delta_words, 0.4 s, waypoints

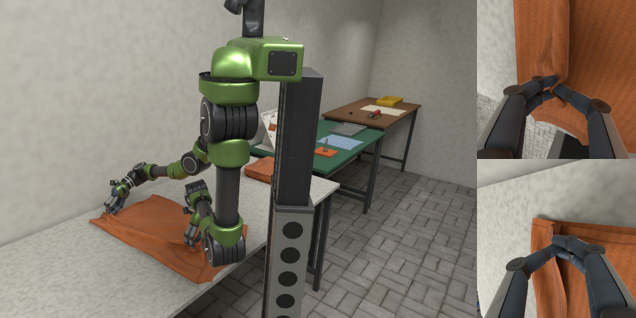R -570 827 1406, -48 84 -25, 41 46 79, 0, tips 0 -1 140, 12 2 142, -12 7 144. L -152 813 1151, -25 94 -25, 53 34 78, 0, tips 0 5 140, 12 -7 144, -12 -8 143. Base. Camera 1670, 1 36 93, 100 -3 0

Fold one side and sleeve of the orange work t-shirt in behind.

R right 0 ccw 1t500519487i500485492m500480490 L left 9 up 12 near 12 tipaway 0t500480488i500518491m500517492 B500500500
